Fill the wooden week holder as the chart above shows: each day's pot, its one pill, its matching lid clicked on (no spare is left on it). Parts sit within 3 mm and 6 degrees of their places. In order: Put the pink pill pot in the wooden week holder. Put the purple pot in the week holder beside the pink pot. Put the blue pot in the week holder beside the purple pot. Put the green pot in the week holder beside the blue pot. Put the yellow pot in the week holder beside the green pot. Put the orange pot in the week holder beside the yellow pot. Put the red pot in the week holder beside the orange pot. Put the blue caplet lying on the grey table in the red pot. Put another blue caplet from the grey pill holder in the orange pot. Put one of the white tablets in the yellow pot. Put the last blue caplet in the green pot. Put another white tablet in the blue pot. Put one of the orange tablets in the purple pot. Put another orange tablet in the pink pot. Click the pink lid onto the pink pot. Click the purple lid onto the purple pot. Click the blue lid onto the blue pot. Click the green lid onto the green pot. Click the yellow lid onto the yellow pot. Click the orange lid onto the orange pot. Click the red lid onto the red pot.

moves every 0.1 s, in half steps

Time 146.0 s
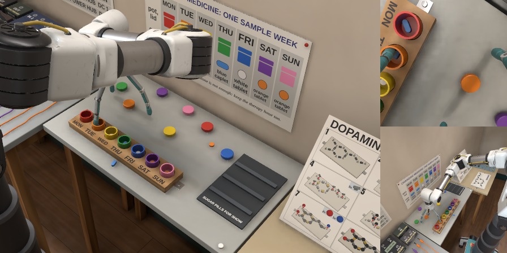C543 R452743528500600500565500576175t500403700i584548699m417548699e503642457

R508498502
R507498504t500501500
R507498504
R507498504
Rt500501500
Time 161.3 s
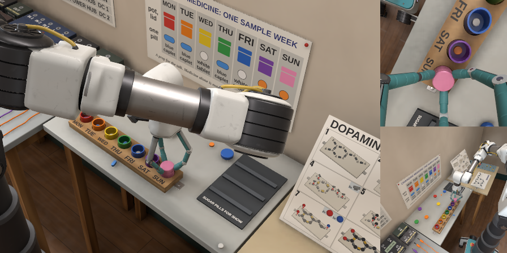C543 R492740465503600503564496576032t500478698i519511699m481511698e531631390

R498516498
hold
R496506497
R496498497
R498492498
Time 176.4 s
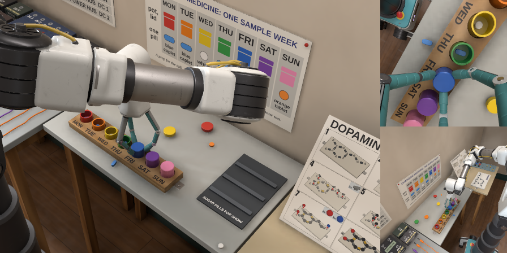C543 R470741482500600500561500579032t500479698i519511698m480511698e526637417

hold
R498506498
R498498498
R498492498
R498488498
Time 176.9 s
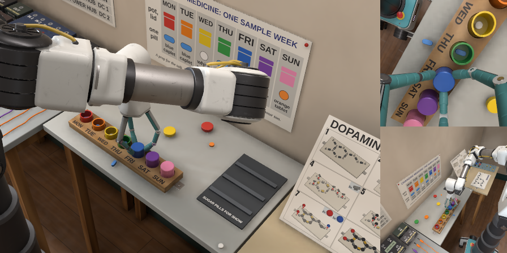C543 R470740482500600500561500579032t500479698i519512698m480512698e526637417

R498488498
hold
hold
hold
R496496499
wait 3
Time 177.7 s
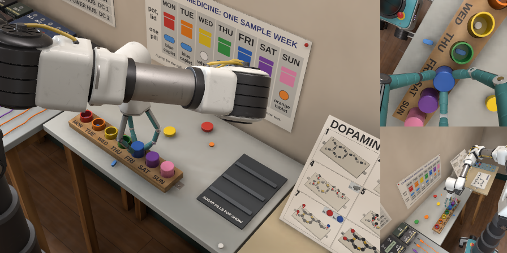C543 R470739482500600500561500579032t500479698i519512698m480512698e526637417

R498502500t500509497i488493496m512492496
R498506500t500501500i500500501m500500501
Rt500499500i501500500m499500500
R496504499500500498500t500498500i501501500m499501500
R496498499t500498500i501500499m499500499
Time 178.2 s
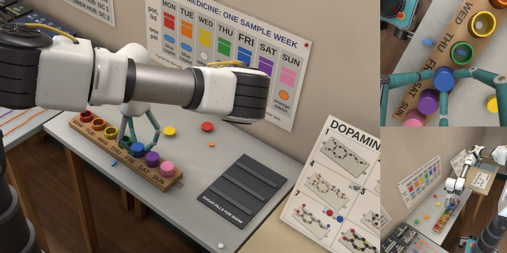C543 R470740482500600500561500579037t500476698i521513699m478513699e526637417

R496492501t500498500i502501500m498501500
R496472507t500491500i507504500m493504500
R494452519t500491501i507504501
R485448556t500493501i506503501
R473458595500502500500m498501501e480484580
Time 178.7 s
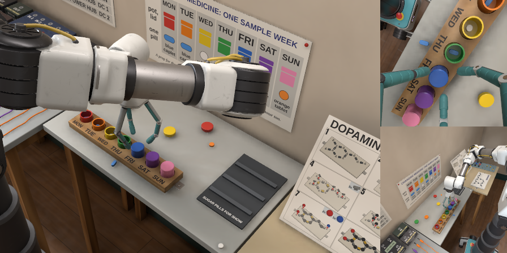C543 R469734486500600501561499579054t500467699i528517699m471517699e526635419

R465474626t500499500e464492609
R461486643i501500500e451496621
R460492647500502500500
R460494647500504500500
R460496647
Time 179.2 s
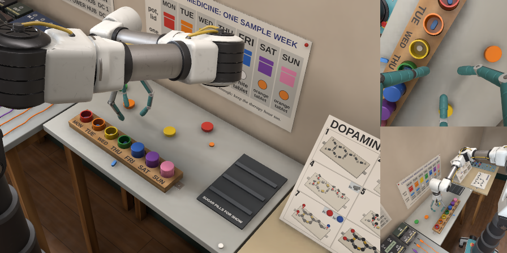C543 R462732514500600500562500578055t500466699i529517700m470517700e517635442

R460498647
R460496647502502500500
R460496647502502500500e406500604
R460496647502504498500
R461500645
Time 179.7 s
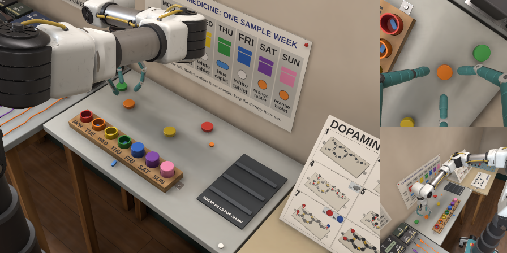C543 R455732543500600499564501577056t500466699i529517700m470517700e499636463

R462520637
R467540624502502498500
R474562587
R486568550
R493556517
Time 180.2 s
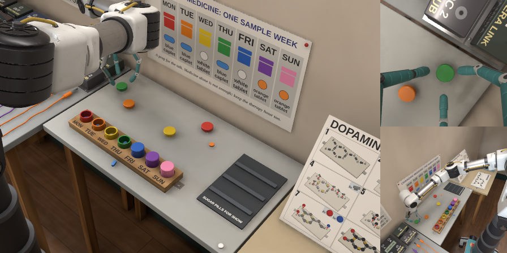C543 R450741563500600499565501576056t500466699i529517700m470517700e475640478

hold
hold
hold
hold
hold
R498516500t500505500i495497500m505497500
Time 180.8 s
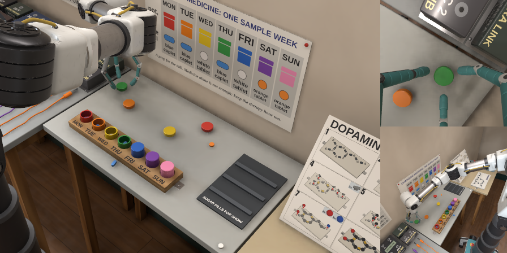C543 R450744563500600500565500576056t500466699i529517700m470517700e473643477

R498530500t500511500i490495500m510494500
R498530498500500502500t500512500i489494500m511494500
R498520498t500501500i498499500m502499500
Rt500506498i492495497m508495497
Rt500514496i482490494m518490494
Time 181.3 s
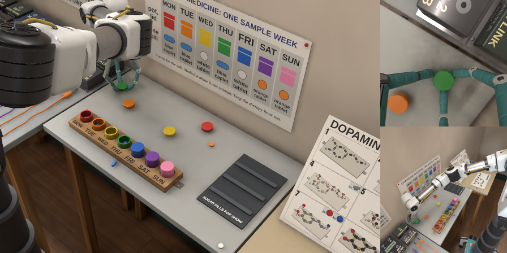C543 R451749563499600500565500576036t500475699i521512699m479512699e470645477

Rt500522493i473484489m527484489
Ri474485490
hold
Rt500519494i475484490m525486490
hold
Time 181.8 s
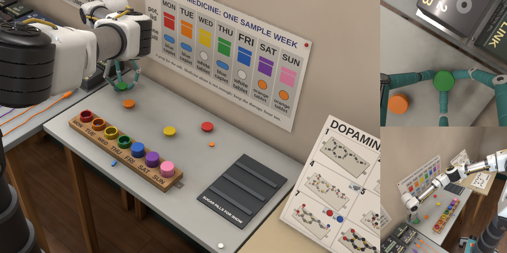C543 R451749563499600500565500576032t500478698i519512699m481511699e470645477

hold
R498470500e512480502
R497442495e533466500
R501412474500498498500e574450486
R505402444500496500500
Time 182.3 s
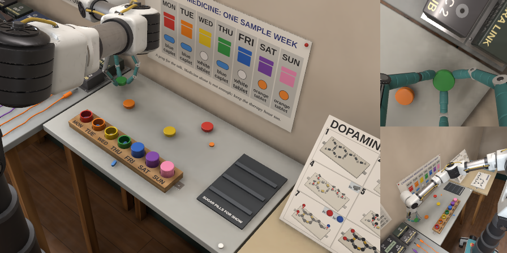C543 R450740561500600500564500577032t500478698i519512699m481511699e475641477

R511418406500490500500
R516446377500488500500
R516474356498484500500
R518488349498484502500e610490410
R515494344498484502500e600492406
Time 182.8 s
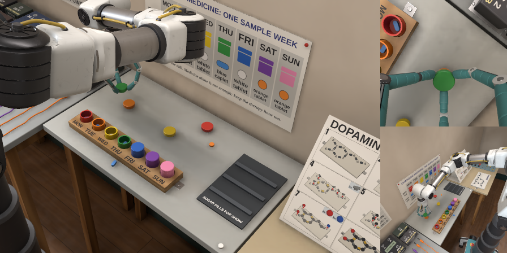C543 R454732537500600501557499582032t500478698i519512699m481511699e499636463

R517498344498484502500e593492400
R515498344498484502500e583494400
R515500344498484500500e575496399
R515500346498484500500e570496396
R516506350498484500500e562498396
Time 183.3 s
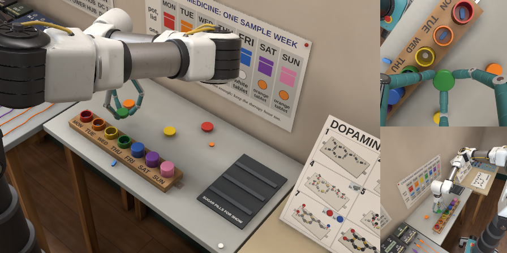C543 R458732507500600501548499588032t500478698i519512699m481511699e516635443

R513520372498486500500
R509536402498490500500
R504544440
R500542469
R498532487498498500500
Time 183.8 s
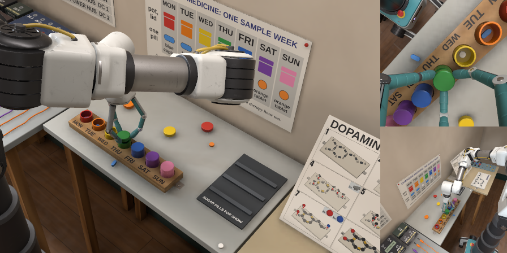C543 R460739492500600500543500590032t500478698i519512699m481511699e522638431

R497526495
R498518500
R498516500
R498516500i476483490m526487490
hold
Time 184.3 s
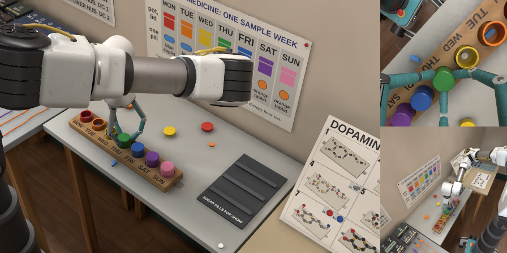C543 R460741492500600500543500590031t500478698i519511698m481511698e521639431

R496506497
R496498497i475485491m524486491
R496492497
R498488498500502500500
R498488500500516500500
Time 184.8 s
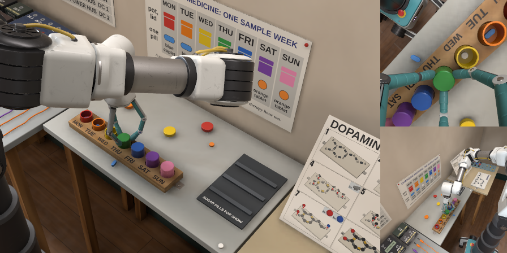C543 R460740491500600500543500590032t500478698i519512699m481511699e521639430

R498490500500530500500
R496494499500540500500e502504490
R496496499500544500500
R498498500500534500500
R498498500
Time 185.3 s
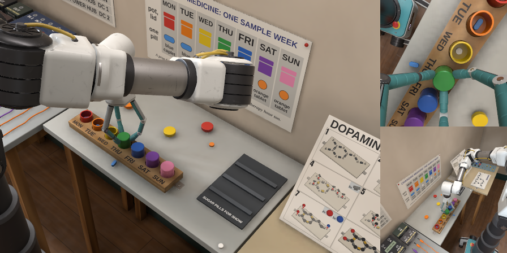C543 R460739491500600500563500577032t500478698i519512699m481511699e521640429

hold
hold
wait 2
R496502499t500510498i487492496m513493496
R496506499t500499500i500500501m500500501
Ri501500500m499500500
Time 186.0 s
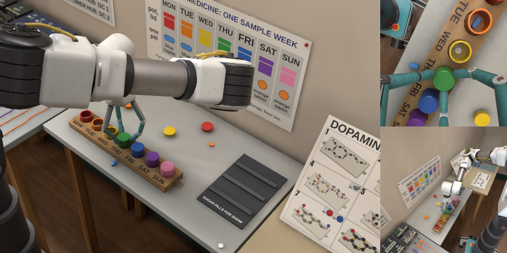C543 R460740491500600500565500576033t500477698i520512699m481512699e521641429

Rt500499500i501501500m499501500
R498498500t500498500i501501499m499501499
R498492500t500498500i502501500m498501500
R505472503t500491500i508504500m492504500
R516452509
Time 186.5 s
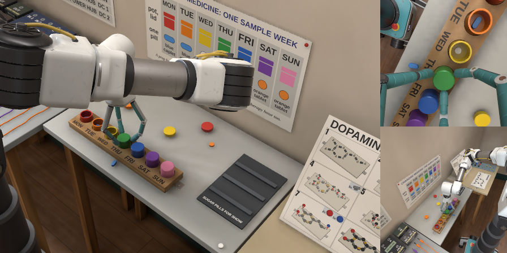C543 R460739491500600500565500576042t500472698i524514699m477514699e521640429

R551448529t500494501m494503500
R587456546t500498501e522454484
R616474560e520458484
R631488567e516460489
R629514569
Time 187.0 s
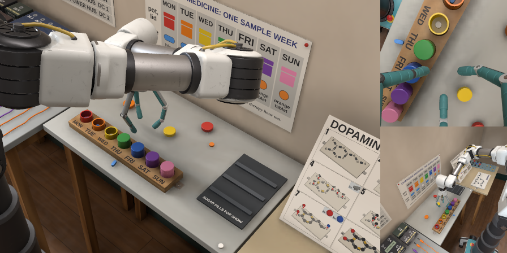C543 R476732500499600500565501576055t500466699i529517699m471517699e524633427

R618536562
R583560543
R548570524
R519556508
R504532503
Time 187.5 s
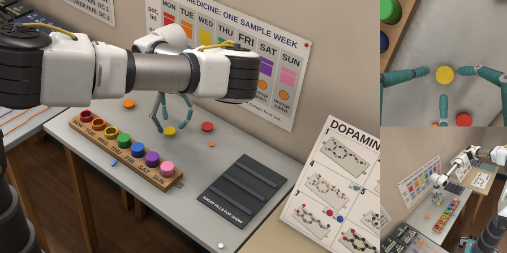C543 R492743508499600499565501576055t500466699i529517699m471517699e523635429

hold
hold
hold
hold
R496514497t500503500i498499500m502499500
R496528497t500508500i493496500m507496500
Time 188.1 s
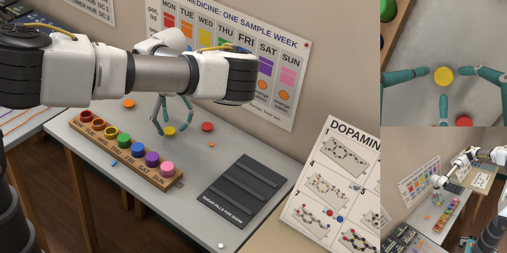C543 R492744508500600500565500576054t500466699i529517699m471517699e523637429

R496530497t500512500i490494500m510494500
R498520500502500498500t500512500i490494500m510494500
Rt500503499i497498499m503498499
R496502499t500508497i490494496m510494496
Rt500515494i480487492m520489492
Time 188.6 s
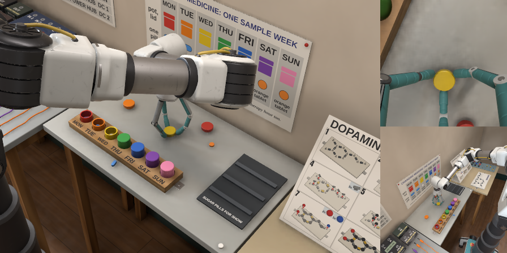C543 R492749508500600501565499576034t500477699i521513699m480512699e522639429

Rt500520494i475485491m525486491
hold
Rt500518495
Ri476485491
hold
R498494500
R498474500e506482499
R494446499
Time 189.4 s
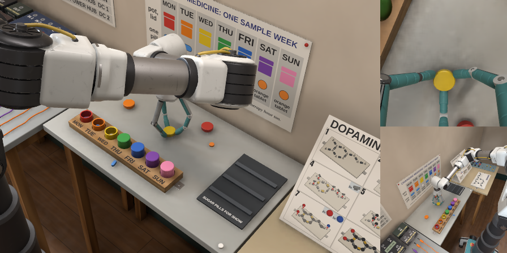C543 R492748508500600501565499576032t500479698i520512698m481511698e522639429

R478416496
R453402491
R418418484
R388444480e496488520
R364472475
